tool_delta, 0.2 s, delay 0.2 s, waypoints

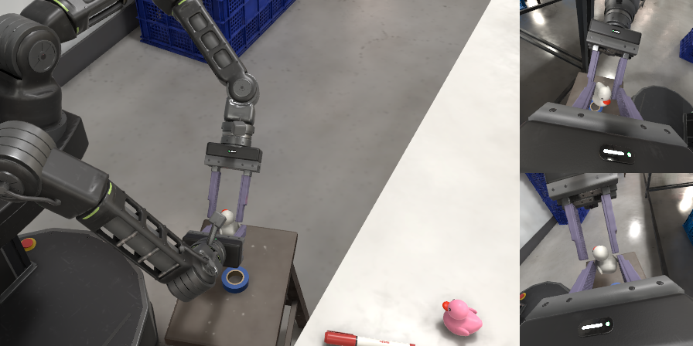R -84 985 791, 18 54 82, 98 -2 -20, 49. L -89 954 808, -15 64 -76, -98 1 20, 48. Camera 1623, -1 72 70, 100 2 0

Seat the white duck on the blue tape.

R500500500500500500490 L500500468500501500500
